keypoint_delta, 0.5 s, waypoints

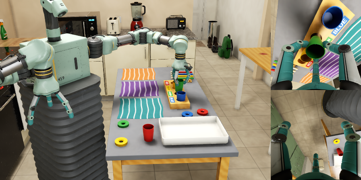R -333 487 901, 0 100 0, 67 0 74, 142, tips 0 -82 147, 71 41 147, -71 41 147. L 245 629 1511, 0 100 1, -49 1 -87, 43, tips 0 29 146, 26 -15 146, -26 -15 146. Base. Camera 739, -1 41 91, 100 3 0

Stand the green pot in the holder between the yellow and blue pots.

R500500500 L500518499507501512493501486t500487495i484510494m517509493 B500500500
